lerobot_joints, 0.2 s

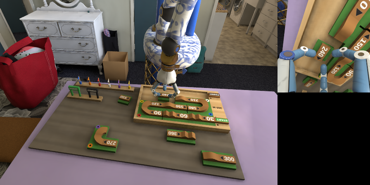R joints -20 37 -25 133 50 19 -44, 387 -15 56, 0 0 -100, 100 -9 0, 45, tips 0 -31 132, 27 16 132, -26 15 133. Torso joints 576. Base. Camera 1018 -97 594, -76 -5 -65, -7 100 0
{"j1.pos": -19.5, "j2.pos": 36.8, "j3.pos": -24.5, "j4.pos": 133.1, "j5.pos": 49.9, "j6.pos": 19.0, "j7.pos": -43.6, "grip.pos": 32, "thumb_x.pos": 0.0, "thumb_y.pos": -30.8, "thumb_z.pos": 132.4, "index_x.pos": 26.5, "index_y.pos": 15.7, "index_z.pos": 132.3, "middle_x.pos": -26.4, "middle_y.pos": 15.0, "middle_z.pos": 132.6, "t1.pos": 575.6, "forward.pos": 0.0, "left.pos": 0.0, "turn_left.pos": 0.0}

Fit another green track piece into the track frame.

{"j1.pos": -17.0, "j2.pos": 38.4, "j3.pos": -21.7, "j4.pos": 132.7, "j5.pos": 51.7, "j6.pos": 17.1, "j7.pos": -45.7, "grip.pos": 32, "thumb_x.pos": 0.0, "thumb_y.pos": -31.0, "thumb_z.pos": 131.9, "index_x.pos": 26.6, "index_y.pos": 15.9, "index_z.pos": 132.3, "middle_x.pos": -26.2, "middle_y.pos": 14.9, "middle_z.pos": 132.2, "t1.pos": 575.6, "forward.pos": -0.1, "left.pos": 0.2, "turn_left.pos": 0.0}
